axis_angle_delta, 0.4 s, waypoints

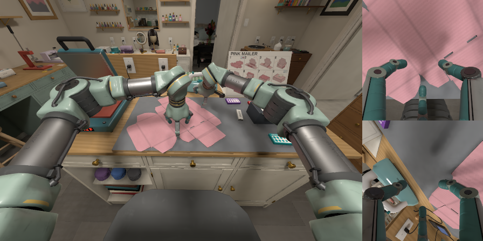R 768 -122 937, 63 0 -78, -39 86 -32, 75, tips 0 -45 146, 40 23 146, -39 23 146. L 519 22 920, 21 0 -98, 49 -87 10, 74, tips 0 45 147, 39 -22 147, -39 -22 147. Base. Head 1 41. Camera 111 1 1308, 75 1 -66, 2 -100 0

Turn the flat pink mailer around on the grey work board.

right position: 0.1 0.0 -2.7; gripper: 7.5; thumb: 0.0 -0.1 0.0; index: 0.0 0.0 0.0; middle: 0.0 0.0 0.0
left position: 0.0 0.0 -2.8; thumb: 0.0 0.0 0.0; index: 0.0 0.0 0.0; middle: 0.0 0.0 0.0
base: 0.0 0.0 0.0
